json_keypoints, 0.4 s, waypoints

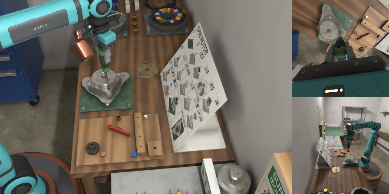R 508 55 1042, 0 0 -100, 30 -95 0, 31. Camera 233 -841 1801, 30 62 -73, 89 -46 -1
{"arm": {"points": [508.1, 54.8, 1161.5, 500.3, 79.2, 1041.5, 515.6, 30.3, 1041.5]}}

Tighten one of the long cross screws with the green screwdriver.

{"arm": {"points": [508.8, 54.1, 1170.1, 491.6, 66.2, 1050.2, 525.1, 41.5, 1050.1]}}
